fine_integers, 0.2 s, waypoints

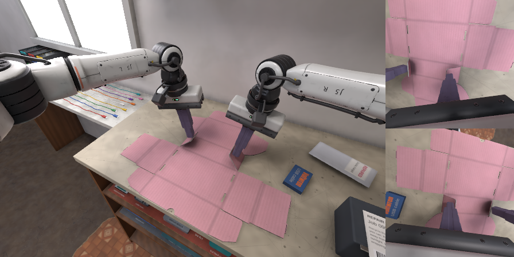R 553 -23 57, 4 14 -99, 28 95 15, 0. L 599 135 59, 9 -19 -98, 2 98 -19, 0. Base. Camera 152 19 469, 74 18 -65, 23 -97 0
55306,-2287,5700,4387,30807,2333,0,59859,13502,5910,176,30386,-2981,0,0,0,0

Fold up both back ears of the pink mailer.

55772,-708,2409,4351,30519,3620,48,59500,12167,2549,123,30443,-4198,35,27,15,7
